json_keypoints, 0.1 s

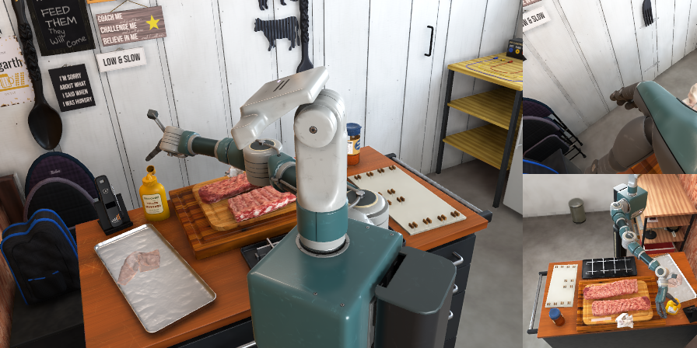R 873 -396 204, 79 9 -61, 12 -99 0, 96, tips 15 -12 123, 21 106 124, 4 107 126, -12 106 122, -28 104 102. Base. Camera -207 476 826, 53 -70 -48, -82 -57 -8
{"arm": {"points": [778.2, -407.2, 277.6, 866.0, -338.6, 204.5, 879.4, -453.8, 204.5], "thumb": [14.9, -12.1, 122.8], "index": [21.3, 105.6, 124.3], "middle": [4.4, 106.6, 125.7], "ring": [-12.3, 106.4, 121.7], "little": [-28.1, 104.2, 102.3]}, "base": [0.0, 0.0, 0.000]}

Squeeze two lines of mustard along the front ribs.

{"arm": {"points": [764.4, -404.4, 284.5, 844.1, -326.5, 211.4, 870.1, -439.5, 211.3], "index": [21.8, 105.5, 124.4], "middle": [4.4, 106.8, 125.7], "ring": [-12.2, 106.6, 121.6], "little": [-28.1, 104.8, 102.3]}, "base": [-0.1, 0.0, -0.001]}
